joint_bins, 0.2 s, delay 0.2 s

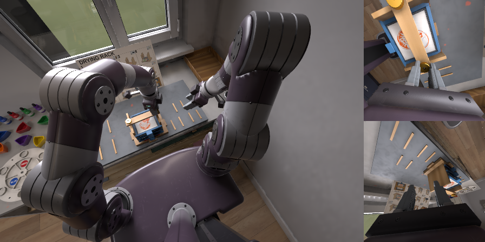R joints 33 -5 29 129 -119 -40 44, 341 -223 226, 37 43 -82, -76 64 0, 48. L joints -38 22 26 86 0 46 -83, 393 -70 189, 0 0 -100, 86 -51 0, 24. Torso joints 705. Base. Camera 0 -29 781, 42 -20 -89, -43 -90 0

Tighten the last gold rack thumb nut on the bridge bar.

128 128 128 128 128 128 128 129 128 128 128 128 128 128 128 109 128 128 128 128
